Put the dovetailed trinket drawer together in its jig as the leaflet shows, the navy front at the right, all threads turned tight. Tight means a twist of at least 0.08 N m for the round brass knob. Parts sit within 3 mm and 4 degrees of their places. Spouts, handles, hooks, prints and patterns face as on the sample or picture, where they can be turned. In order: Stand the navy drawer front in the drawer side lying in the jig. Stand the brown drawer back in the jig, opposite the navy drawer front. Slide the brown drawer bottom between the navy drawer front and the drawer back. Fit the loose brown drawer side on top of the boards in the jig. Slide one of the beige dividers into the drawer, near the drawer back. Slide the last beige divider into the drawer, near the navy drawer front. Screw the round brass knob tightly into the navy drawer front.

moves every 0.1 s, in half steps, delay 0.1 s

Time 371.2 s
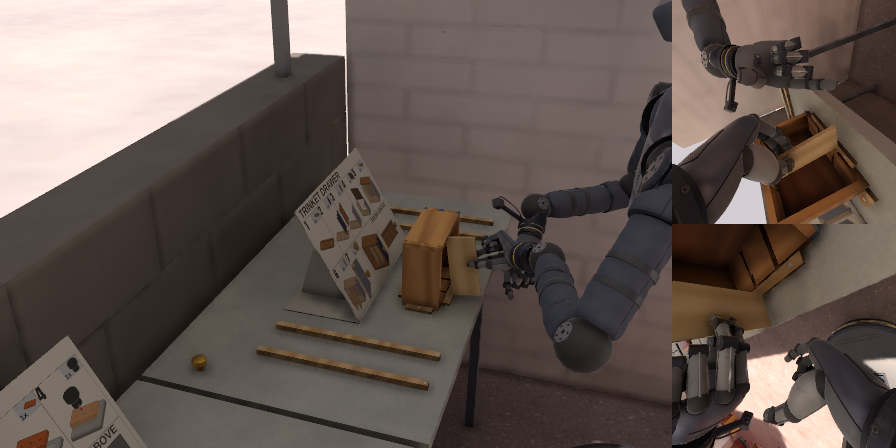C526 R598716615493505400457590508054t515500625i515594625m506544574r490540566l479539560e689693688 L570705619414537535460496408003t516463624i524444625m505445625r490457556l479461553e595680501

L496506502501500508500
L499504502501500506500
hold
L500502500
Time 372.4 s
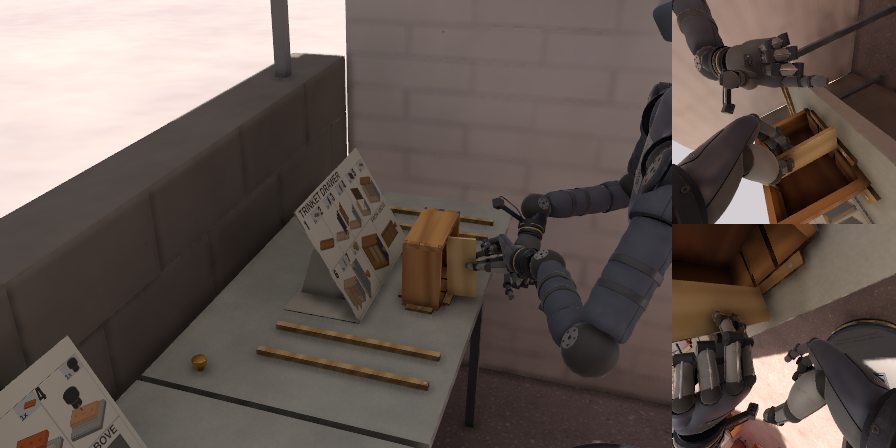C526 R598716615493505400457590508054t515500625i515594625m506544574r490540566l479539560e689693688 L569707620412532536461494408003t515463624i524444625m505445625r490457556l479461553e598682501

hold
hold
hold
L497500500502502501500
L497500500500504503500
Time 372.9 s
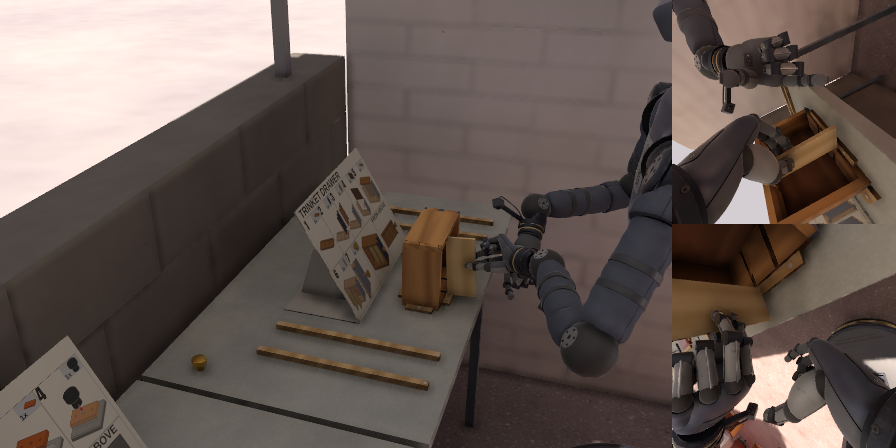C526 R598716615493505400457590508054t515500625i515594625m506544574r490540566l479539560e689693688 L569706620412532536460495408003t516462624i524444625m505445625r490457556l479461553e598682501

L496502502500502503500
L493502502502500504500
L493502502501500506500
L496504502501500506500
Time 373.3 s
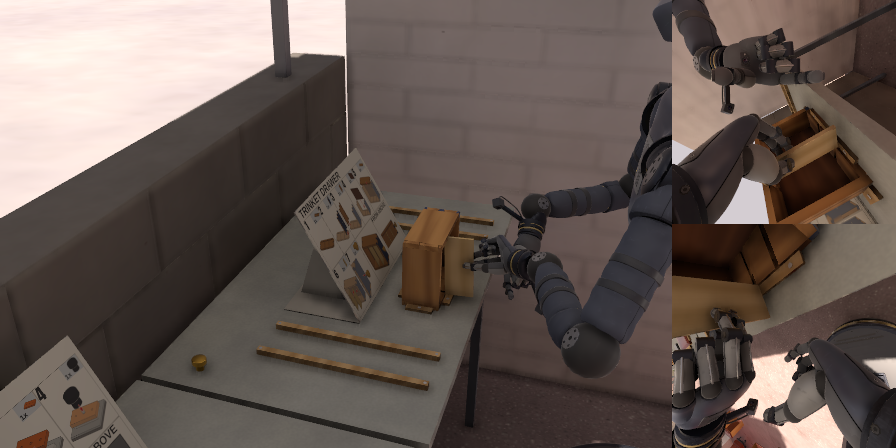C526 R598716615493505400457590508054t515500625i515594625m506544574r490540566l479539560e689693688 L568707620412529537460494409003t516462624i524444625m505445625r490457556l479461553e598682501

hold
hold
L500500500
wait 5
L485500506500502503500
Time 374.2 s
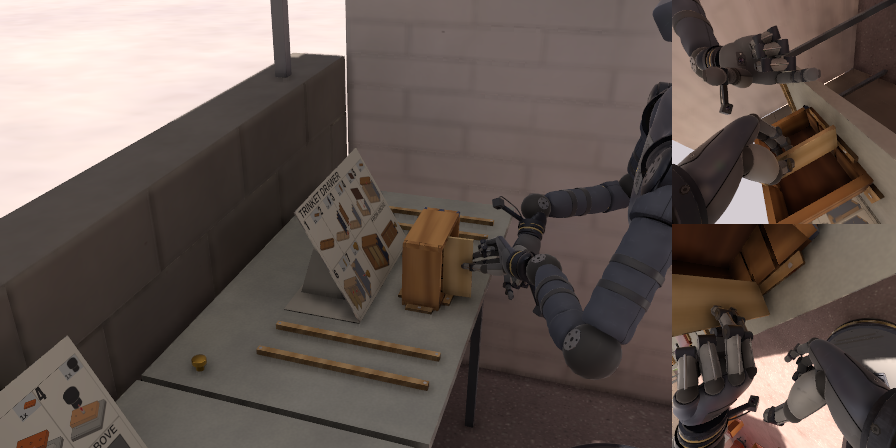C526 R598716615493505400457590508054t515500625i515594625m506544574r490540566l479539560e689693688 L568707620411527537460494409003t516463624i524444625m505445625r490457556l479461553e599683501

L470500510
L462498514500502503500
L461498516
L462498514
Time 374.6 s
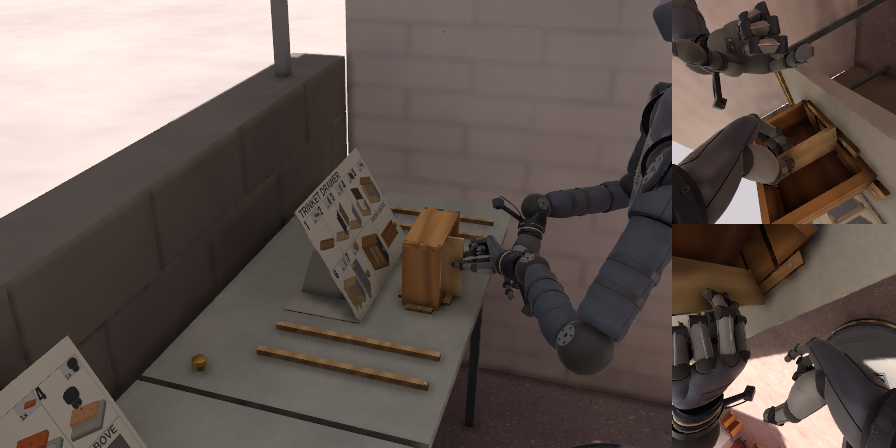C526 R598716615493505400457590508054t515500625i515594625m506544574r490540566l479539560e689693688 L561707623411525539459493409003t516463624i524444625m505445625r490457556l479461553e596682503

L466498512
L472498511
L478498509
L486498505
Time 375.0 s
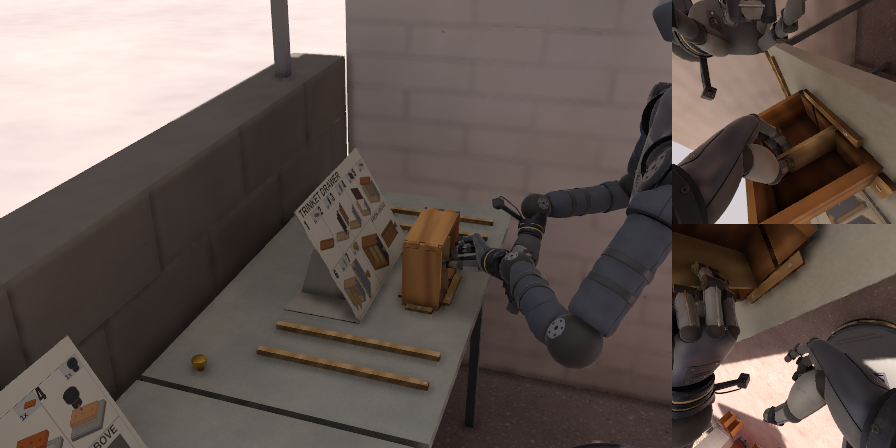C526 R598716615493505400457590508054t515500625i515594625m506544574r490540566l479539560e689693688 L554707625411525539458493409003t516463624i524444625m505445625r490457556l479461553e593681506

L493498502
L496498502
hold
L500500500
